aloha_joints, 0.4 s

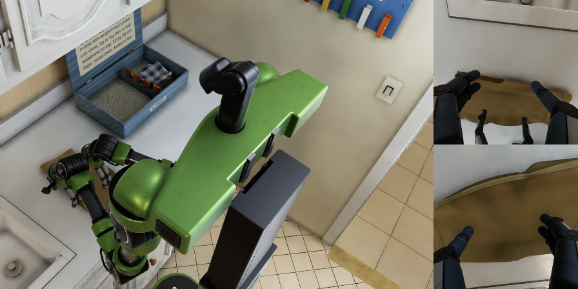R joints -24 8 92 163 64 28, 545 -42 53, -2 1 -100, -100 1 2, 112, tips 0 -65 146, 12 65 147, -12 63 147. L joints -17 4 106 -13 -74 -161, 528 111 106, -3 0 -100, 100 6 -3, 86, tips 0 52 146, 12 -51 147, -12 -51 147. Torso joints 757. Base. Camera -259 630 1539, 28 -58 -77, -79 -59 15
[-0.290, 0.073, 1.845, -0.223, -1.286, -2.803, 0.68, 0.000, 0.052, 0.146, 0.012, -0.051, 0.147, -0.012, -0.051, 0.147, -0.422, 0.145, 1.601, 2.847, 1.124, 0.482, 0.89, 0.000, -0.065, 0.146, 0.012, 0.065, 0.147, -0.012, 0.063, 0.147, 0.757, 0.000, 0.000, 0.000]

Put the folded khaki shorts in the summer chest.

[-0.372, 0.140, 1.674, -0.239, -1.182, -2.771, 0.68, 0.000, 0.052, 0.145, 0.012, -0.051, 0.147, -0.012, -0.051, 0.147, -0.358, 0.132, 1.634, 2.860, 1.156, 0.458, 0.75, 0.000, -0.056, 0.146, 0.012, 0.053, 0.147, -0.012, 0.056, 0.147, 0.757, 0.000, 0.000, 0.000]
